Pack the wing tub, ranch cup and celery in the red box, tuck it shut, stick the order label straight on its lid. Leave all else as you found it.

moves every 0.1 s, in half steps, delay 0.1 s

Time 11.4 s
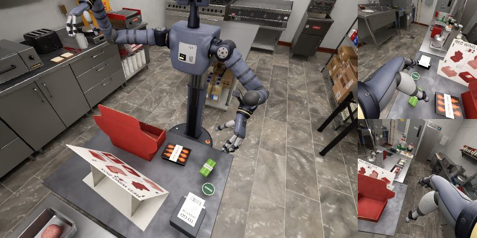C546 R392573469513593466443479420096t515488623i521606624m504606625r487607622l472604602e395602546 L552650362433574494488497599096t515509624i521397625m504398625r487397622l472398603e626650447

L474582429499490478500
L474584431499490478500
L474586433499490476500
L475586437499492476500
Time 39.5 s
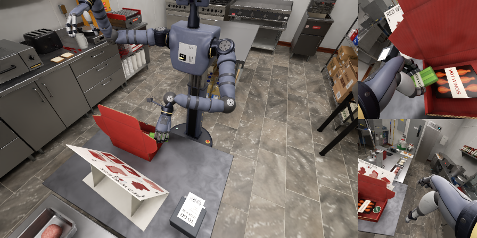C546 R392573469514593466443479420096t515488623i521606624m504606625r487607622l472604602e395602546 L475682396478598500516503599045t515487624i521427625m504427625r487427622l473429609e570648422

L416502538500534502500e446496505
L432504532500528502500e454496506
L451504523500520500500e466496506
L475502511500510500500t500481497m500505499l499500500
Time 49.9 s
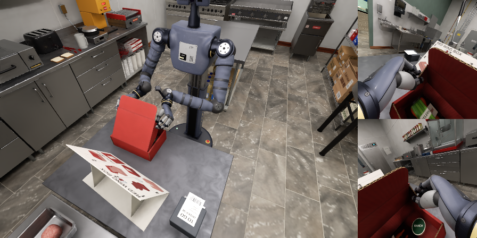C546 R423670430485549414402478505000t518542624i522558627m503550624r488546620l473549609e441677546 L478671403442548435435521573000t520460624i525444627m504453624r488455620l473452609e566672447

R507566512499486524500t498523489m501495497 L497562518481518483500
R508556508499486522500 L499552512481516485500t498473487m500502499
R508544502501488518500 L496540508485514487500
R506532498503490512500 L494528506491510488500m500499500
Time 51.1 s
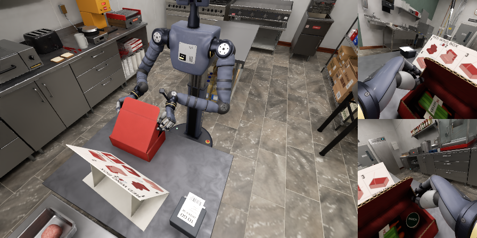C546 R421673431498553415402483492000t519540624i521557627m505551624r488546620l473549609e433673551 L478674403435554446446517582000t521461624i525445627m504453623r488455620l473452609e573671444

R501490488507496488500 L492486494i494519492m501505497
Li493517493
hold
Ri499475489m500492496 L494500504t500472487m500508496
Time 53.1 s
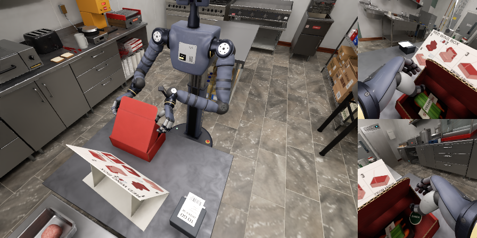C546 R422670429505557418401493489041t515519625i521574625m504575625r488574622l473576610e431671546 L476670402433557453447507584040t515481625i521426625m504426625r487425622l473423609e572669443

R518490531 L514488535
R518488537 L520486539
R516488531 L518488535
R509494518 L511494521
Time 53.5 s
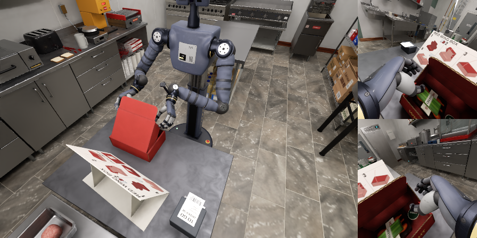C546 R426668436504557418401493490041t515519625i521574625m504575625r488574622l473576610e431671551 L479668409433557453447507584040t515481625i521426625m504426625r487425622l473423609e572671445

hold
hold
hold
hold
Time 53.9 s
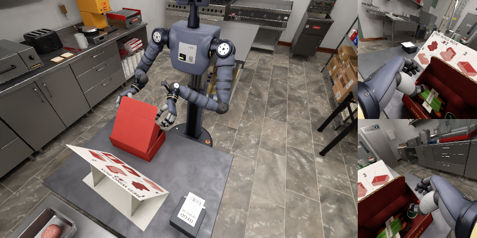C546 R426667437504557418401493489041t515519625i521574625m504575625r488574622l473576610e431671552 L480668411433557453447507584040t515481625i521426625m504426625r487425622l473423609e573672446

hold
L500498502
R500500502
hold
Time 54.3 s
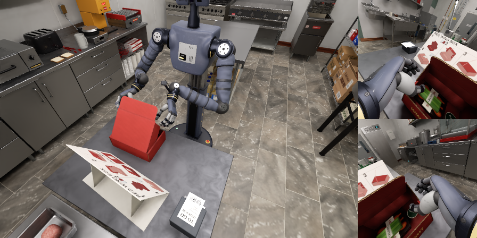C546 R426667437504557418401493489041t515519625i521574625m504575625r488574622l473576610e431671552 L480667411433557453447507584040t515481625i521426625m504426625r487425622l473423609e573672446

hold
hold
R484498505502492500500 L513498489502508498500e525490483
R466498510506482502500 L529496478502518494500e557480471
R447494515508472502500 L544496466504526492500e586468465
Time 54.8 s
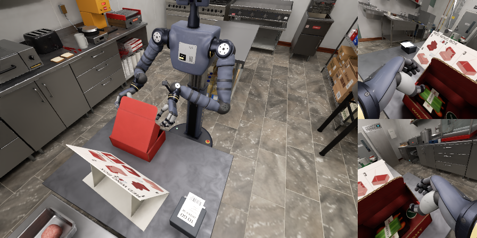C546 R424667438508558419401493485041t515519625i521574625m504575625r488574622l473576610e429670554 L482667410431558456451507587040t515481625i521426625m504426625r487425622l473423609e575671444

R437488515510468503500 L550496459503534490500e604454462
R442462503509474514500 L535494444503536490500e592442459
R457436484505482526500 L512492429503536488500
R478420467502490534500 L479496411501536488500
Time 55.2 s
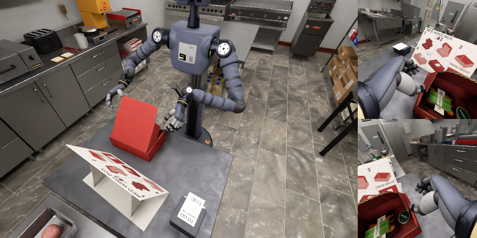C546 R413662440519564426407487466041t515519625i521574625m504575625r488574622l473576610e415655562 L489666400428564475473508596040t515481625i521426625m504426625r487425622l473423609e593662436

R494414456500496536500e481486441 L453504402501536488500
R508410454498500538500e486490429 L435512403501534486500
R516408455498500538500 L425520412501534486500
R532412460498498538500 L418530426501534486500
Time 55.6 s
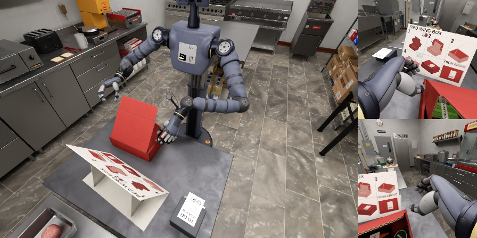C546 R412643431502567426415463463041t515519625i521574625m504575625r488574622l473576610e410650550 L479668381430572495500508600040t515481625i521426625m504426625r487425622l473423609e592651426

R550418463498496538500 L415540438501534488500e414460464
R573436472500496538500 L409550453501534488500
R591454479500496538500e516500425 L406556467501534486500
R602478491502494536500e523506437 L409562485501534486500
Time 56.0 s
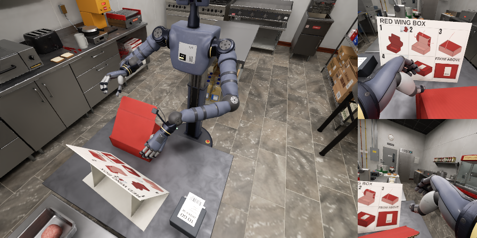C546 R423628424485566426430440461041t515519625i521574625m504575625r488575622l473576610e411649533 L461678369438578513526505596040t515481625i521426625m504426625r487425622l473423609e574643419

R602498501502494536500e527514450 L414562497499532488500
R605516508502492536500e532522462 L428554508499526490500
R607526512502490536500e534526468 L443544513499520490500
R607536514502490534500e535526474 L466528510500512494500
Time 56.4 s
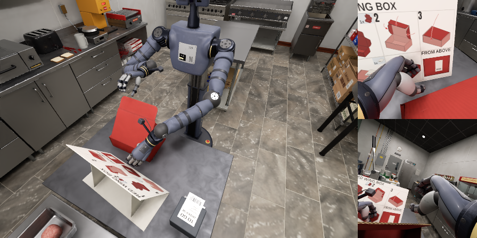C546 R445628424471561426451424457041t515519625i521574625m504575625r488575622l473576610e417652522 L445690369449582526547501588040t515481625i521426625m504426625r487425622l473423609e550638421

R603544515502490534500e535526480 L486512507
R587542511502490530500e531524486
R567534509501492522500e524518491
R536522506503494512500
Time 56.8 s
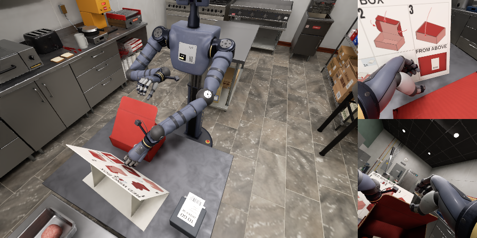C546 R465636426463554424473416454041t515519625i521574625m504575625r488575622l473576610e424657517 L442692370451583528550500587040t515481625i521426625m504426625r487425622l473423609e541637424

hold
R500502500
hold
Rt500503500i500498500m500498500r500497500
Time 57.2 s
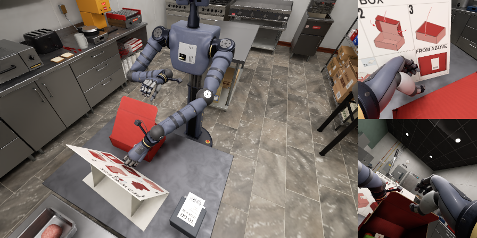C546 R468638427462553424477415452041t515519625i521574625m504575625r488575622l473576610e426658516 L442692370451583528550500587040t515481625i521426625m504426625r487425622l473423609e541637424

R498508492t500506500i500495500m500495500r500495500l500497500 L502504504
R491518484r500495500 L503508512
R487526479t500505500i500495500m500495500r500495500 L503512516
R487528477t500505500i500495500m500495500r500495500l500497500 L501510516500502500500
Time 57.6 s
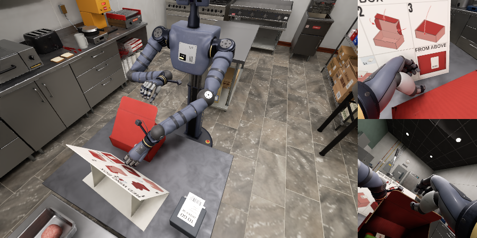C546 R467640425462553424477415452031t515524625i521570625m504570625r488570622l473574610e426658517 L442693372451583528550500587040t515481625i521426625m504426625r487425622l473423609e542638424

R489528479t499505500i500495500m500495500r500495500l500497500 L501506510
R489524481t499505500i500495500m500495500r500495500l500496500 L500506506
R491516486t500505500i500495500m499495500r500495500l500496500 Lt499502500
Rt500505500i500495500m499495500r500495500l500496500 Lt498503500
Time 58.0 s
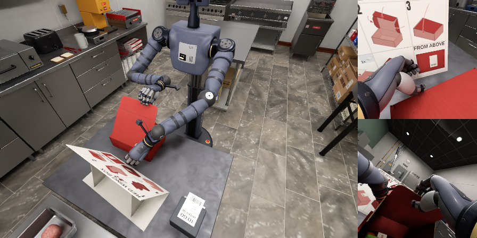C546 R464646420462553424477415452019t515530625i521564625m504564625r488563622l473570610e426659518 L442694373451583528551500586038t516479625i521426625m504426625r487425622l473423609e543639424

Rt500505500i500495500m500495500r500495500l500495500
Rt500505500i500495500m500495500r500495500l499495499 Lt498504500
Rt500505500i500495500m500495500r500495500l500494499
Rt500505500i500494500m500495500r500499500l500494500 Lt498505500
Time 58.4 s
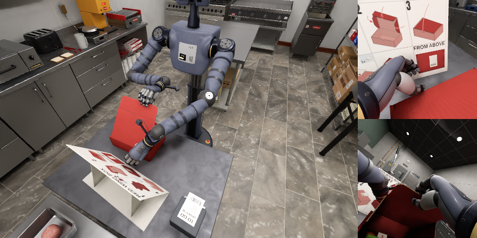C546 R464646420462553424477415452007t515536625i521558626m504558625r487558622l473564609e426659518 L442694373452583529551500586038t516479624i521426625m504426625r487425622l473423609e543639424

Rt500505500i500494500m500495500
R500502502498500500500t500505500m500495500l500496500 Lt498505500
R502506506496500502500t501513495i499493497m500497498r500498499l500491500
R505514510494500502500t503528487i499486493m501494496r500496498 Lt497506500
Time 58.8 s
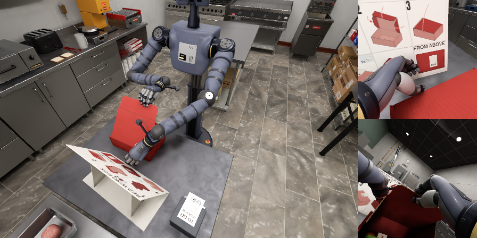C546 R464646420462552424477415453000t515539626i521554626m504554626r487557622l473558609e426659518 L442694373452583529551500586038t516479624i521426625m504426625r487425622l473423609e543639424

R507522514490500505500t506540475i498479488m501490493r501494498l501497499e501508514
R509526518484500507500t506539476l502495498
R509530516482500507500t506539477i497478489m501489495
R509532514482500507500l501496499
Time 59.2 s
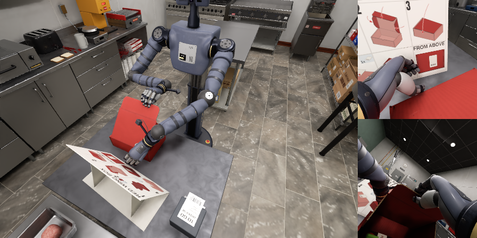C546 R466651423460544420481410460000t515542624i522553625m504554625r488555621l472556610e426661521 L442694373452583529551500586039t515480624i521426625m504426625r487425622l473423609e543639424

R507534510482500507500l502496499
R504538506482500507500t505538477m500489494l502495498 Lt499506500
R500540498478500509500 Lt499507500
R495540490473502511500e512508495 Lt499508500
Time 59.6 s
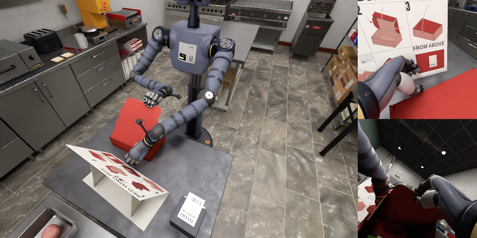C546 R467656427458530414487405473000t515542624i522553625m505553625r488555621l473556610e428664525 L442694374452583528551500586037t514478624i521426625m504426625r487425622l473423609e543639424

R491540484473502511500l500496499
R489540477478500507500 Lt499511500
R487544473486500505500 Lt500513500
R487546473492500502500 Lt500514501
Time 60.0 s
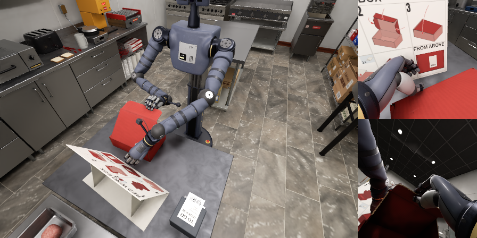C546 R467661426456510411496400491000t515542624i522553626m504554625r488554621l472554609e430666525 L442693373451583528551500586035t515476623i521426625m504426625r487425622l473423609e543639424

R487540477494500502500 Lt499515501
R487532483496500502500
R487532481500500500500 Lt499515501
R485536479504500498500 Lt499515500
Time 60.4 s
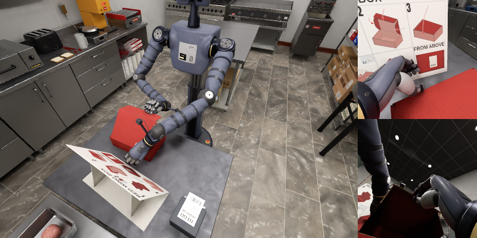C546 R466666424456501410499400499000t516541624i522554626m504555624r488553621l473552609e433667523 L442693373451583528551500586037t515478624i521426625m504426625r487425622l473423609e543639424

R485532479506500498500
Lt498516500
Lt498518500
hold
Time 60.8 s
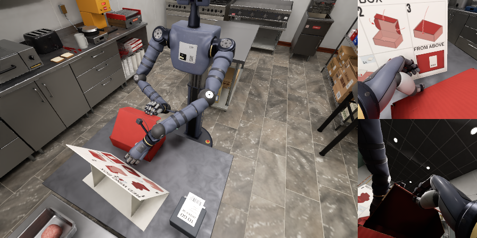C546 R466668424456498410501400502000t516541624i522555626m504557624r488554621l473552609e435668521 L442693373451583528551501586036t516477624i521426625m504426625r487425622l473423609e543639424

Rt504534482i497479491m500488496l500499500 Lt498519500
R487526483t501515495i499491497m500495499r500499499 Lt498520500
R489532487514500493500t500499500i500501500m500501500r500501500l500501500
R491532488t500500499i500502500m500501500r500502500l500503500 Lt498521500
R493522490512500493500t500501498i500502499m500501499r500503500l500504500
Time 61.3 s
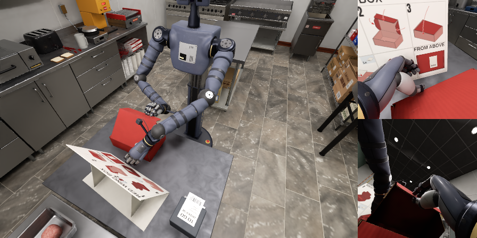C546 R466670423456500410500400500007t516536625i522557627m504559626r488555621l473552609e435668522 L442693373451583528551500586039t516480624i521426625m504426625r487425622l473423609e543638424

R494516492t500501498i500502499m500501499r500504500l500505500 Lt497515500
R496514496506500496500t500494499i499509499m500507499r500510500l498513500 Lt496512500
R496514496506500496500t500484499i500516498m500513499r500516500l499517501 Lt496511500
R496512496t500484500i499516498m500516499l500517501 Lt496509499
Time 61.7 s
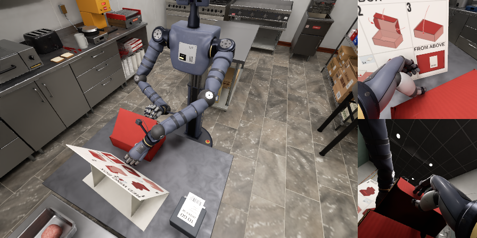C546 R465674422456504410498400496018t515532624i523564626m504566626r488561621l472559609e436669522 L442693373451583529551500586046t516487625i521426625m504426625r487425622l473423609e543638424

R498510496504500498500t500491500i498512498m500513499r500509500l500511500 Lt496507499
R498510496504500498500m500508499l501505499 Lt496505499
R498512496504500498500t500501500i499500500m500499500 Lt497504500
R498512496504500498500i500495501m500492501r499499501 Lt497503500
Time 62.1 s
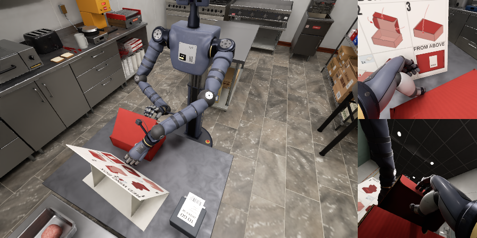C546 R465677422456507410497400494049t515518624i520581624m504583624r488576621l472576609e436669523 L442693373452583529551500586046t514487625i521426625m504426625r487425622l473423609e543639424

R498510496504500498500i501493501 Lt498502500
R498508496506500498500i501493501m500491501r499498500 Lt498501500
R500496496512500495500i501495501m500491500r500499500 Lt498501499
R502480500518500491500 Lt498500499
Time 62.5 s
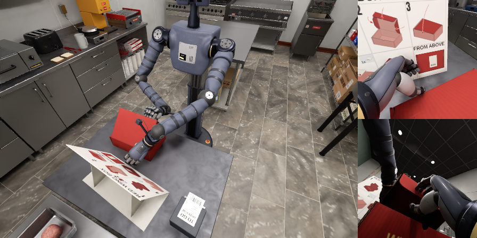C546 R465678422456510411496400491043t515519624i521576625m504579626r487575622l473576609e436670523 L442693373452583529551500586045t514485625i521426625m504426625r487425622l473423609e543639424

R504464502523500487500i500498500m500493499e475488511 Lt499500499
R504456506527500487500i500501499 Lt499500500
R504450504529500486500i499502500m501498500
R502448502529500486500m501501500
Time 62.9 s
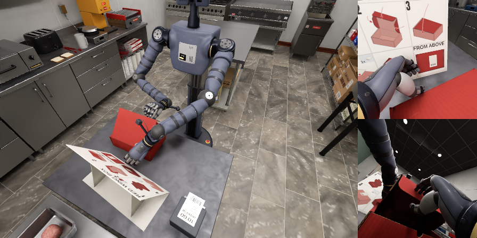C546 R466672423458527414488404476037t515519624i521572625m504570625r487575622l473576609e432668526 L442694373452583529551500586041t514482624i521426625m504426625r487425622l473423609e543639424

R500448500529500486500i500501500 Lt499501500
R500452500529500484500m500502501e485484487
R502454506529496482500m500503501 Lt499500500
R507456516531494480500
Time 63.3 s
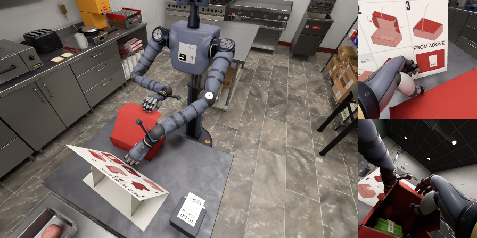C546 R466662424462550422478413456039t515519624i521574625m505571625r487575622l473576609e428665525 L442694373452583529551500586041t514482624i521426625m504426625r487425622l473423609e543639424

R507452520531494478500
R505448516531492478500 Lt500501501
R498444502531492478500e490468456
R493442486531494478500e489460443
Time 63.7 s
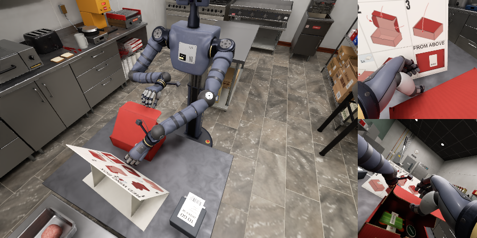C546 R468653428475571434468430436040t515519624i521574625m505574626r487575622l473576609e426661522 L442694373452583529551500586040t514480624i521426625m504426625r487425622l473423609e543639424

R486444469531494476500e495454436
R480452459531496476500 Lt501501500
R484468469521496485500
R493488488508498494500 Lt501501499
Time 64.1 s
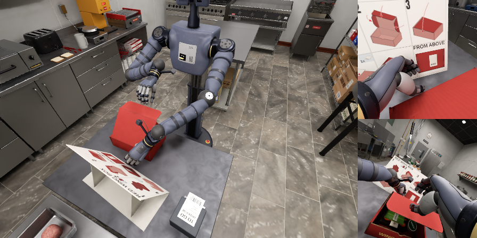C546 R466642423491587452461453421040t515519624i521574625m505574626r487575622l473576609e424652509 L442695373452583529551500586040t514481625i521426625m504426625r487425622l473423609e543639424

R498498500
hold
Rt500497500i500502500m499503499r500503500l500503500
R498510494502500500500t500489500i500511500m499512499r500511500l500512500
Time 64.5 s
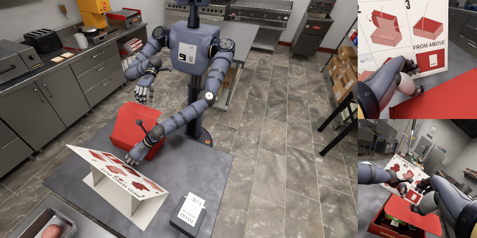C546 R465640421494589455460456419040t515519624i521574625m505574626r487575622l473576609e424651507 L442695373452583528551500586039t515480624i521426625m504426625r487425622l473423609e544639424

R491522488504500498500t500487500i500512500m500513500r500513500l500512500
R489536489506500496500
R489548491508500496500i500504500l500502500
R494548494506500498500t500499500m500501500l500501500
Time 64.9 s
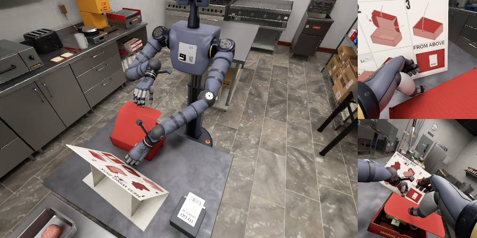C546 R463645419495590458460459418064t515507624i521586625m504586625r487587622l473589609e425652509 L442695373452583528551500586039t515480624i521426625m504426625r487425622l473423609e543639424

R498540496
R502538504 Lt500502501
R507544512e497514524
R500534502502500500500e497506514
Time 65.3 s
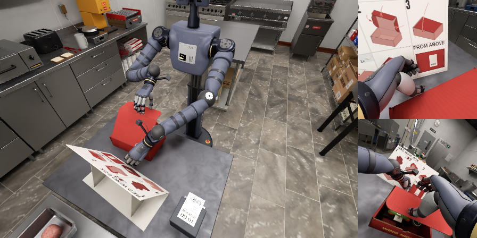C546 R463654419496592460459462417065t515507624i521587625m504587625r487588622l473590609e425656512 L442695373452583529551500586040t515481624i521426625m504426625r487425622l473423609e543639424

R491516484t500499500
R491516480502500498500
R495532490
R498544498502500500500
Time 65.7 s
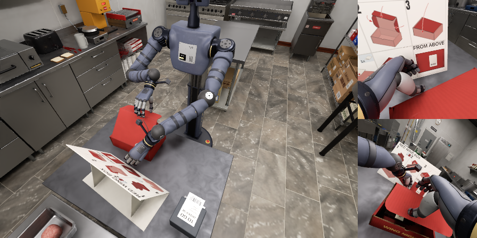C546 R462660417497592461459464416067t515505624i521587625m504587625r487588622l473590609e425656514 L442694373452583528551500586040t515481625i521426625m504426625r487425622l473423609e543639424

R498542498502500500500
R498538494 Lt499501499
R498536492502500498500t499502501
R495534490
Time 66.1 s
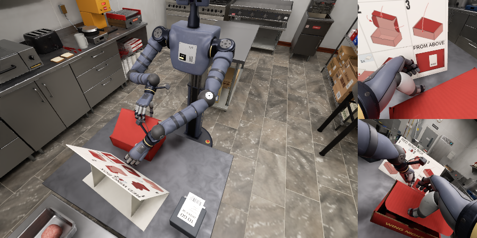C546 R462668417497593463459465416067t515505624i521587625m504587625r487588622l473590609e426659516 L442694373452583528551500586040t515480625i521426625m504426625r487425622l473423609e543639424

R493528488
R493528486
R495528488498500502500t500504500e500504504 Lt500503500
R498534498492500504500t500505500e501510518
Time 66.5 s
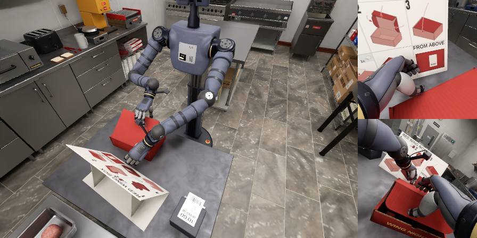C546 R461674415498593464459467415069t515504625i521587625m504587625r487588622l473590609e428661517 L442694374452583528551500586039t515480624i521426625m504426625r487425622l473423609e543639424

R502538508484500507500t500506500 Lt500504501
R507540514480500509500
R507538514482500509500t500506500
R505528510
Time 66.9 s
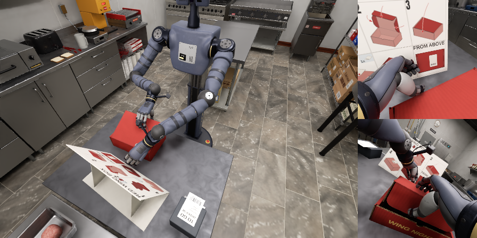C546 R461681415494590456461458418068t515505625i521587625m504588625r487588622l473590609e429664523 L442694373452583528551500586040t515480624i521426625m504426625r487425622l473423609e543639424

R502514504496500502500t500503500m500499500l500499500
Rt500505500i500496500m500497500l500495500
Rt500507500i500494500m500496500 Lt500503500
Rt500506500i500495500m500497500
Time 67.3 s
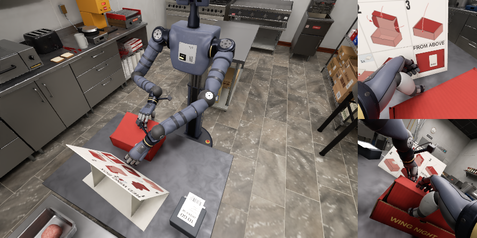C546 R462684417492587452462453421068t515506624i521588625m504590625r487589622l473588609e430666526 L442694373452583528551500586040t515481625i521426625m504426625r487425622l473423609e543639424

R502506506510500495500t500502500i500499500m500499500l500502500
R507506516523500489500t500499500i500502500m500501500r500501500l500503500
R509504522527500487500t500497500i500503500m500502500r500502500
R511504523523500489500t500495500i500503500m500502500r500503500l501501500e491488486 L502500500
